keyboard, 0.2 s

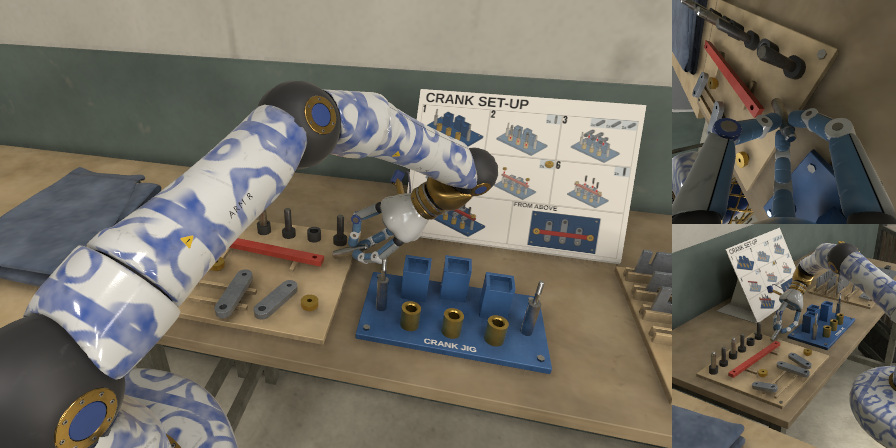R 43 500 695, -67 71 20, 68 70 -21, 12, tips 0 -12 144, 13 7 146, -14 6 146. Base. Camera 537, 0 54 84, 100 0 0

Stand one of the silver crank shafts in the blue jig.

> r11 x12
